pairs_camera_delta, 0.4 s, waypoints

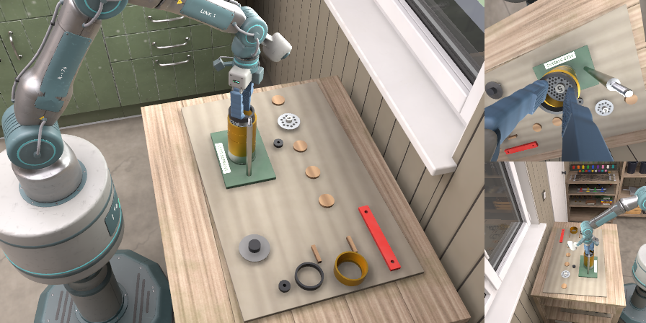R 4 -150 1400, -4 70 71, 40 -64 66, 31. Base. Camera 1182, 0 -64 -77

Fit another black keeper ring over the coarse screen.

position x=+0 y=+6 z=+8 rotation rx=-0.5 ry=+0.0 rz=+0.0 grip=+6 | base forward=+0 left=+0 turn_left=+0.0
